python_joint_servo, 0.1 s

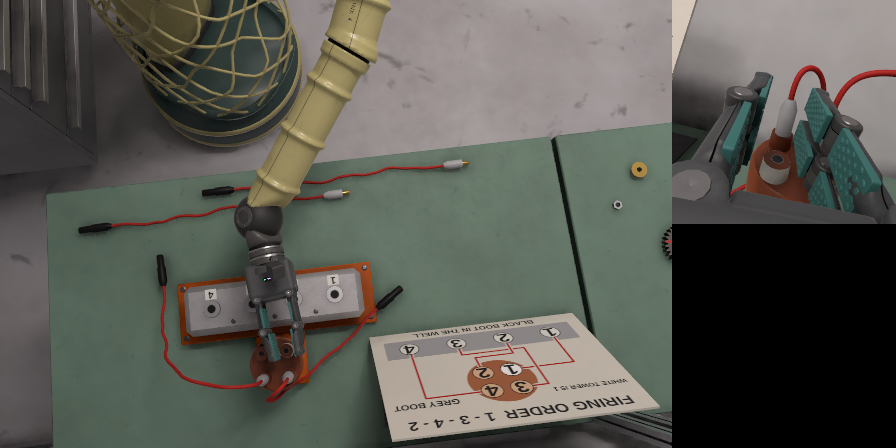R joints 87 -17 -64 109 -145 -50 61, 721 -713 194, 64 -77 1, -77 -64 -6, 31. Torso joints 708. Camera 779 -643 1175, -8 16 -98, 89 45 0
arm.servo_j([1.519, -0.301, -1.123, 1.903, -2.528, -0.874, 1.064])
arm.gripper.move(0.031)
torso.move(0.708)

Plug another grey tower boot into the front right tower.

arm.servo_j([1.629, -0.338, -1.050, 1.944, -2.556, -0.742, 1.081])
arm.gripper.move(0.038)
